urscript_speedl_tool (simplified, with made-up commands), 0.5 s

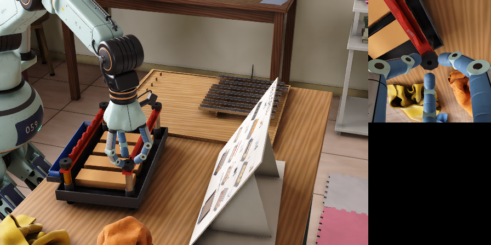R -134 657 1024, 0 100 0, 36 0 -93, 28, tips 0 -22 146, 19 11 146, -19 11 146. Base. Camera 1585, 0 48 87, 100 1 0

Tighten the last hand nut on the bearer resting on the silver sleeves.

speedl(in_tool([0.000, 0.000, -0.001, 0.01, 0.01, -2.09]), a=5)
rq_move(204)
set_thumb([0.000, 0.000, 0.000])
set_index([0.000, 0.000, 0.000])
set_middle([0.000, 0.000, 0.000])
set_base([0.000, 0.000, 0.000])
